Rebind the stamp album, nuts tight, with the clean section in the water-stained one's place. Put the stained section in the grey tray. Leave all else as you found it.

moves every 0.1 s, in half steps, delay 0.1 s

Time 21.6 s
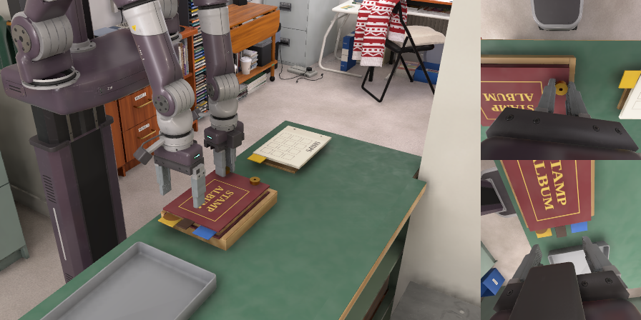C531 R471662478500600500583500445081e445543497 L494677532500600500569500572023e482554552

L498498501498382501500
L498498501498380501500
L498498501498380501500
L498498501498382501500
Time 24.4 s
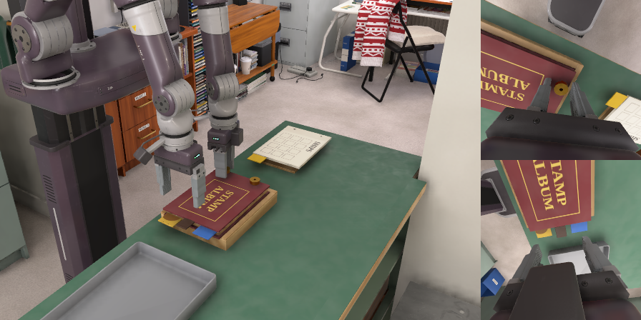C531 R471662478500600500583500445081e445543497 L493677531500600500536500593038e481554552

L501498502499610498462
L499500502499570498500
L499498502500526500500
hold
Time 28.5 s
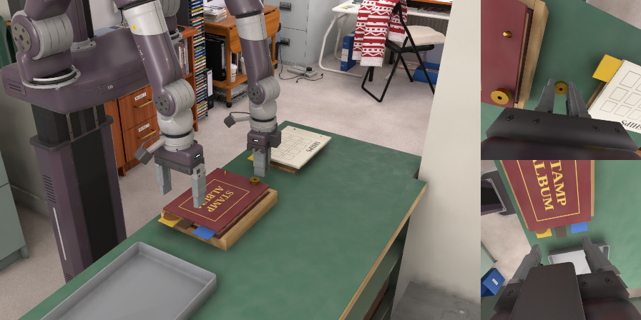C531 R471662478500600500583500445081e445543497 L518684541499600500541500591024e499564560

L496524501499528498500
L499512502
hold
hold
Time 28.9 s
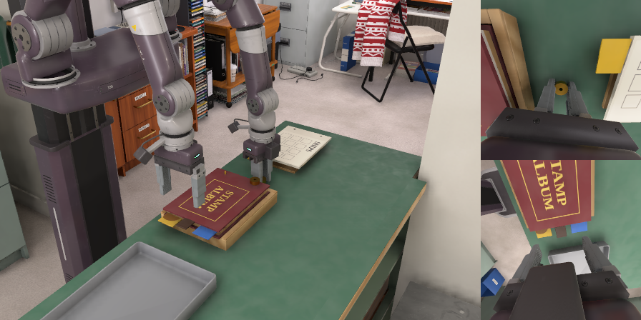C531 R471662478500600500583500445081e445543497 L518691541500600500571500571024e500569559

hold
L499500502500500500520
hold
hold
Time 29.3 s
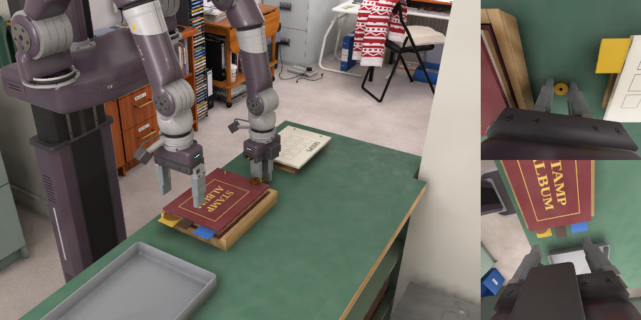C531 R471662478500600500583500445081e445543497 L518691541500600500571500571029e500569559

L496498501
L496490501500514500500
L498476501500542500500
L500462500500572500500
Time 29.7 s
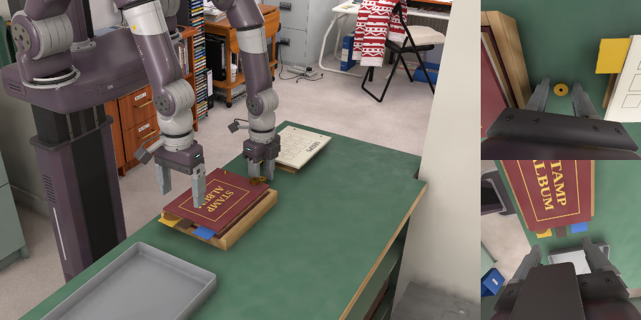C531 R471662478500600500583500445081e445543497 L518691541500600500573500568044e500569559

L501450502502596499500
L499442502502608499500
L498442501502612499500
L496448495502614499500
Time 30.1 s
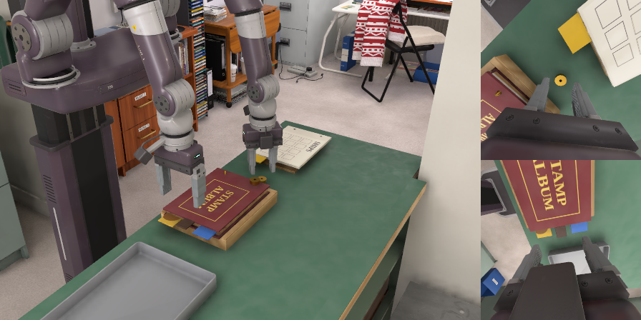C531 R471662478500600500583500445081e445543497 L518681541500600500600500509044e498560561

L497454489500614500500
L494464479500614500500
L491476469502612499500
L490488459502612499500
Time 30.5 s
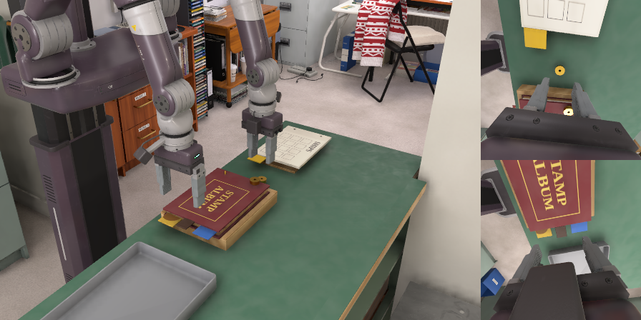C531 R471662478500600500583500445081e445543497 L517672539500600500572500431044e495552562

L487496452500614500500
L486500446500614500500
L486500446499612498500
L486500452500600500500
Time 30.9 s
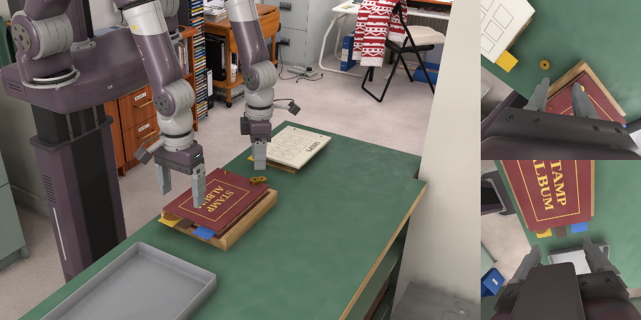C531 R471662478500600500583500445081e445543497 L515670528500600501496501400044e491554557

L488500462498580501500
L491500478498552501500
L495500491500524500500
hold
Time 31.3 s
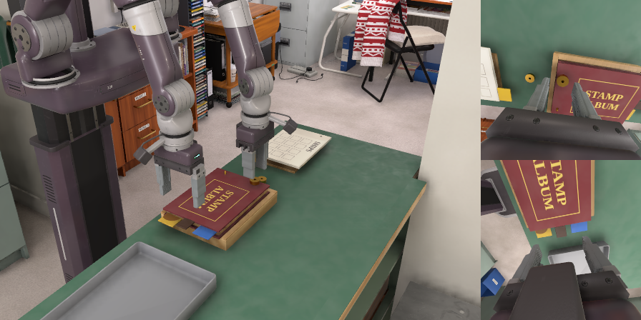C531 R471662478500600500583500445081e445543497 L512671520500600501440500420044e489557552

L501498502
hold
hold
L499512502498500499496
